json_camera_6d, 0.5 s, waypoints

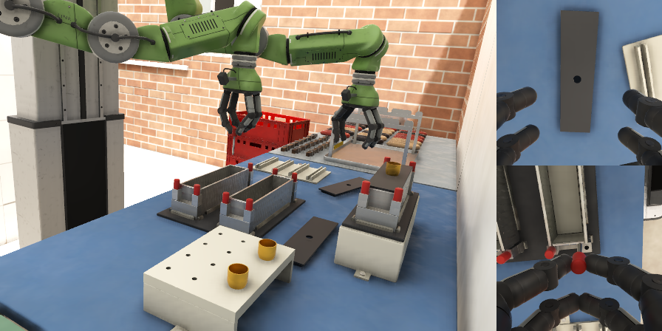R -23 -93 939, -8 96 26, -84 -21 51, 7, tips 18 -12 146, 18 12 145, -18 5 143, -18 -6 144. L 291 -70 1024, -8 96 27, -69 -25 68, 71, tips 19 44 146, 18 -44 147, -18 -43 147, -18 44 146. Base. Camera 325, 8 -96 -27
{"right": {"position": [-0.023, -0.093, 0.939], "rotation": [-0.541, 0.178, -0.822, -0.837, -0.208, 0.506], "gripper": 0.007, "thumb": [0.018, -0.012, 0.146], "index": [0.018, 0.012, 0.145], "middle": [-0.018, 0.005, 0.143], "ring": [-0.018, -0.006, 0.144]}, "left": {"position": [0.291, -0.070, 1.024], "rotation": [-0.719, 0.131, -0.682, -0.690, -0.246, 0.681], "gripper": 0.071, "thumb": [0.019, 0.044, 0.146], "index": [0.018, -0.044, 0.147], "middle": [-0.018, -0.043, 0.147], "ring": [-0.018, 0.044, 0.146]}, "base": [0.000, 0.000, 0.000]}

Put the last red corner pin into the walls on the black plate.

{"right": {"position": [-0.025, -0.072, 0.965], "rotation": [-0.553, 0.186, -0.812, -0.830, -0.213, 0.516], "gripper": 0.000, "thumb": [0.018, 0.000, 0.141], "index": [0.018, -0.006, 0.138], "middle": [-0.018, -0.007, 0.137], "ring": [-0.018, 0.006, 0.138]}, "left": {"position": [0.291, -0.070, 1.023], "rotation": [-0.719, 0.131, -0.682, -0.690, -0.245, 0.681], "gripper": 0.072, "thumb": [0.019, 0.044, 0.146], "index": [0.018, -0.044, 0.147], "middle": [-0.018, -0.044, 0.147], "ring": [-0.018, 0.044, 0.146]}, "base": [0.000, 0.000, 0.000]}
